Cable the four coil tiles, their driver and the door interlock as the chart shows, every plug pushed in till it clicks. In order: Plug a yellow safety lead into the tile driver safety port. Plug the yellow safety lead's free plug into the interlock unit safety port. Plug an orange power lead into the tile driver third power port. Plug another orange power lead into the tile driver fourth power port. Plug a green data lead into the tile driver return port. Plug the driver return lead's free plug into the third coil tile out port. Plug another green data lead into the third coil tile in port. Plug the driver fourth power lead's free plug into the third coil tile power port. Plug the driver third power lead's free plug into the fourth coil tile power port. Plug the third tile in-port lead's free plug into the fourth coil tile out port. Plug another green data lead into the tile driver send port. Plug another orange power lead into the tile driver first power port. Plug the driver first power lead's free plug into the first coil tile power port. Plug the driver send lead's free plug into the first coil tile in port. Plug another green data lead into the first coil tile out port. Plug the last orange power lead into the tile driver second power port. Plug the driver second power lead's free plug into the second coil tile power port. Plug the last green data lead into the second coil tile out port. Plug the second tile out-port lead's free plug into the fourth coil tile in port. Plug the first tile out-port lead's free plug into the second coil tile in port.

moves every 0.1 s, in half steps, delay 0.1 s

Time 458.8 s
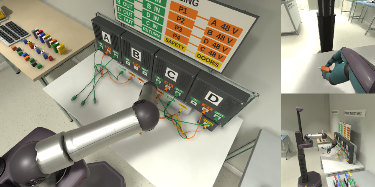C555 R502715341525582448410500457004t517534624i516559625m507545563r490543556l478542551e503620315

R489490541500466500500
R489490541500466500500
R489490539500466500500t500508498
R489490539500466500500
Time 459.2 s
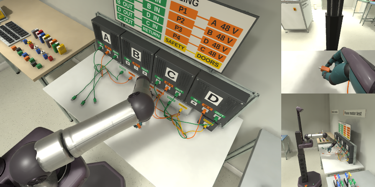C555 R501714348534582453419500441004t517534624i516559625m507545563r490543556l478542551e500619322

R489490539500466500500
R491488539500466500500
R491488539500466500500
R491488539500466500500
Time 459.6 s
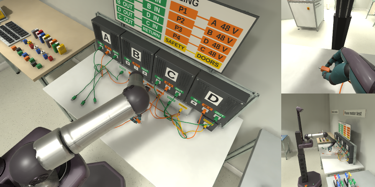C555 R499712354542582460432499427004t516533624i516559625m507545563r490543556l478542551e495618328

R491490539500466500500
R491490539500466500500
R491490539500466500500
R492488537500466500500
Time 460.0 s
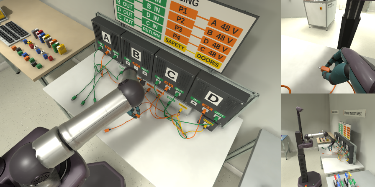C555 R499711361549582469447499415004t516533624i516559625m507545563r490543556l478542551e491617334

R490488537500466500500
R492488537502466499500
R491490539502466501500
R491490539502466501500
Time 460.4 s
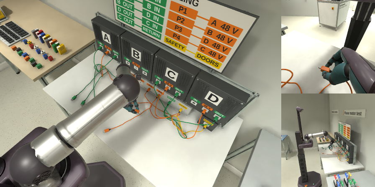C555 R497709368553582479463500407004t516533624i516559625m507545563r490543556l478542551e488615337

R491490539500466500500
R492490537500468500500
R492490537500466500500
R494488538500466500500
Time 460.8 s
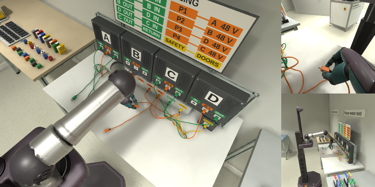C555 R496708375556582488481500402004t516533624i516559625m507545563r490543556l478542551e484614341

R492488537500466500500
R494488538501466498500
R494490538501466498500
R494490538502466501500
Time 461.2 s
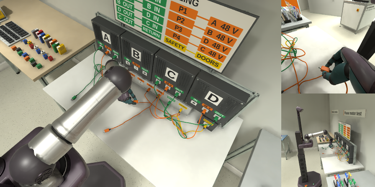C555 R495706382558582499499500400004t516533624i516559625m507545563r490543556l478542551e480612343

R494490536500466500500
R494490536500466500500t499508498
R494492536500466500500e490496508
R494492538502466501500
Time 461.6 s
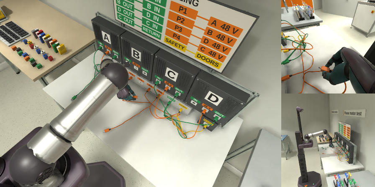C555 R494705388557582510518499402004t515533624i516559625m507545563r490543556l478542551e478610345

R494494538502466501500
R494496538502466501500
R494498538500466500500
R496500536500466500500
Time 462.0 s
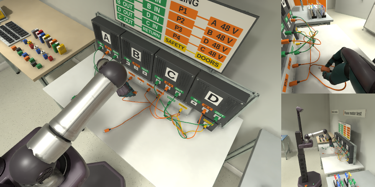C555 R493705395554582520536500407004t515533624i516559625m507545563r490543556l478542551e476609346

R496502536500466500500
R496502536500466500500
R496502538500466500500
R496504538500466500500
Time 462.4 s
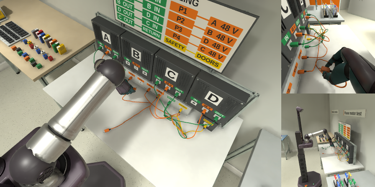C555 R492705402549582530552500415004t515533624i516559625m507545563r490543556l478542551e475608347

R496506538502468501500
R496508536502468501500
R499512535502472501500t502508498
R501518534500474500500
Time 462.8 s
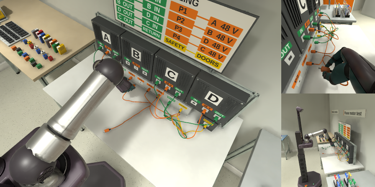C555 R491707408543582538566500425004t515533624i516559625m507545563r490543556l478542551e474608347

R506524533500478500500
R508528533500480500500
R510534532500484500500
R512538530502486499500
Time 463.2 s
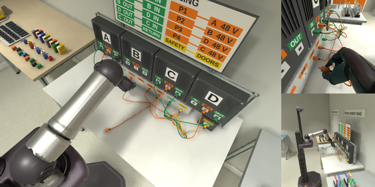C555 R492711414538582542574500433004t516533624i516559625m507545563r490543556l478542551e473611349

R515546529
R520550526502494501500
R522556527500496500500
R522556525
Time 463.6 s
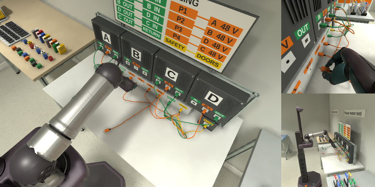C555 R495719419537582544577500436004t516533624i516559625m507545563r490543556l478542551e472618351

R518548519
R513536514
R509520506
hold
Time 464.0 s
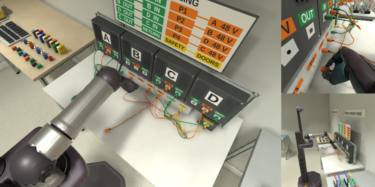C555 R497726422537582544577500437004t516533624i516559625m507545563r490543556l478542551e470625353

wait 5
R501498496
hold
hold
R511498505502502501500
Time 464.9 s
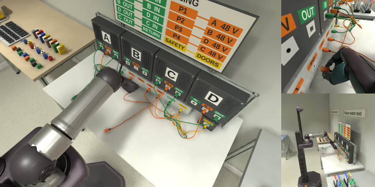C555 R497726422537582544577500437004t516533624i516559625m507545563r490543556l478542551e470626353

R518500509502504501500
R520500512
R516500511
R512498509
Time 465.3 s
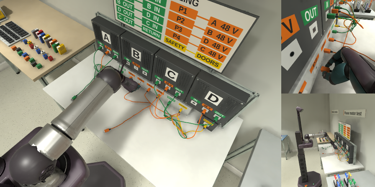C555 R500726424537582544576500435004t516533624i516559625m507545563r490543556l478542551e470627353

R510498509
R507498506
hold
Rt502510497
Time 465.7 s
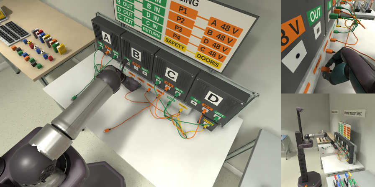C555 R501726426537582544576500435004t515533624i516559625m507545563r490543556l478542551e470628353

R502498501t502512496i502489497
Rt503514495i502487496
Rt503515495i503485495
Rt503516494i503482493
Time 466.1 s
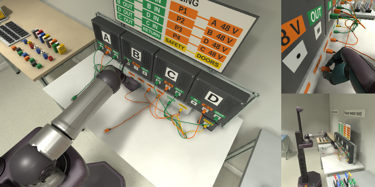C555 R501726426537582544576500435003t515535624i516559626m507545563r490543556l478542551e470629353

Rt504521492i504477490
Rt505527488i505471486
R499496502t505528488
R501496504i505470485
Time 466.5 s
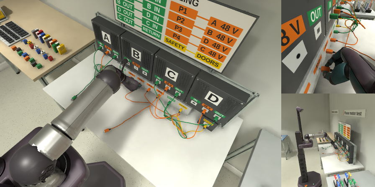C555 R501726426537582544576500435002t515535623i517559626m507545563r490543556l478542551e470629353

R502496507i505470485
R505498512
R508498517
R509498519
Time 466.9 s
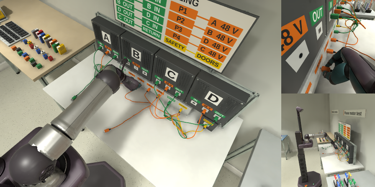C555 R501726427537582544576500435002t515536623i516559625m507545563r490543556l478542551e469630354

R511496520
R510496517
R506498514
R506498514
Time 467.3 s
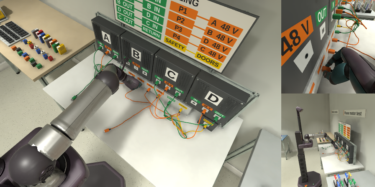C555 R502726428537582543576500435001t514536623i516559626m507545563r490543556l478542551e468631354

Rt504527488
hold
hold
hold
R503498503t504520492i504475490
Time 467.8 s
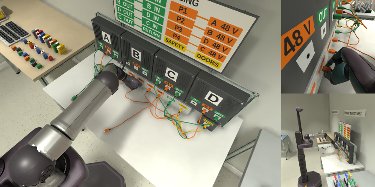C555 R502726428537582543576500435001t512537623i515560626m507545563r490543556l478542551e468631354

R502498494t502507498i502491498
R502498494t500499500i499501500
R502496494t500496500i497502499
R496490491t500495500i498504499
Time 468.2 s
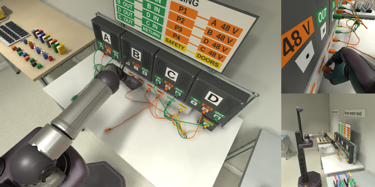C555 R502726428537582544576500435004t512535623i516562626m507545563r490543556l478542551e469630354

R490478483t502491501i499507499m500498504r500498504l501498502
R477460471i499506499m500499504r500499504l500499503
R464446459t502495501i500503500m500500506r500498507l501498506
R449436445i500499500m500500503r500500504
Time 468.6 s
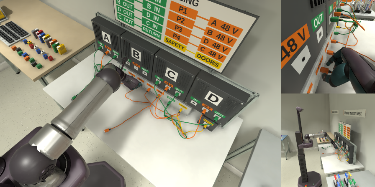C555 R499722425537581544576500435015t514527624i515569625m507544567r490541560l478540554e470624353

R439430434500498500500i500499500m500498505r500500504l500500503
R440436425500494500500i500499500m499498504r500500502l500500502
R444448423500488500500r500500502l500500502
R453468421500480500500m500500502
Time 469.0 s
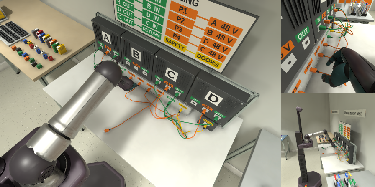C555 R490712414536581546578500438014t514526624i515568625m506542572r490541564l478540558e473610349

R463486423500474500500m500501502r500499501e524452467
R472498428498468499500r500499501
R477506432499466502500
R481508435499460502500m500501501r500500501
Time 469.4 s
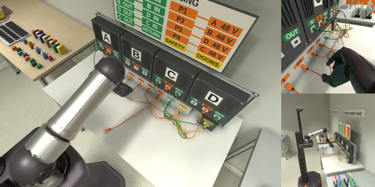C555 R485710403529581551587500451015t514526624i515568625m506543573r490540566l479540559e476602344

R480510436499456502500
R483508439500454500500
R482508445500456500500
R487508451500456500500
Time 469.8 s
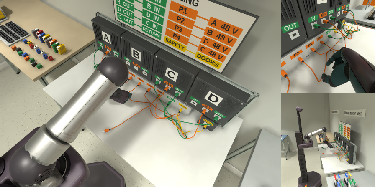C555 R481712394516581556596500473015t514526624i515568625m506544574r490540566l479540559e480598339

R485510455500458500500
R489508456500458500500
R489508458500458500500
R488508459499458502500
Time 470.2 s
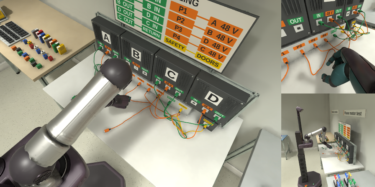C555 R479713388502582558600500496015t514526624i515568625m506544574r490540566l479540559e483595334

R488508461500456500500
R489506464500456500500
R489506464500456500500
R491506464500458500500
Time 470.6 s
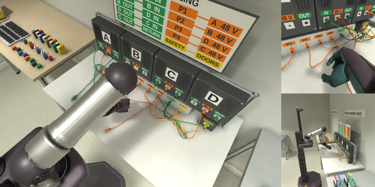C555 R477715382489582556598500519015t514526624i515568625m506544574r490540566l479540559e487594329

R491506466500458500500
R492506467500458500500e535500449
R492504469500458500500
R492506469500458500500
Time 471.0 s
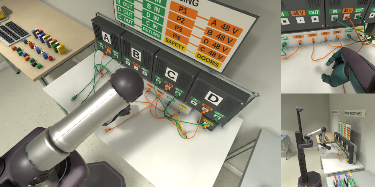C555 R475716377476582552591500541015t514526624i515568625m506544574r490540566l479540559e492594322

R491506471500458500500
R491506471500458500500
R491504471500458500500
R491504473499458502500
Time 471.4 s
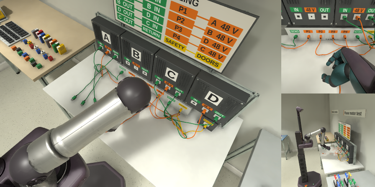C555 R473717373465582545579500561015t514526624i515568625m506544574r490540566l479540559e497594314

R491504473499456502500
R493506473500456500500
R493506473500458500500
R492504475500458500500
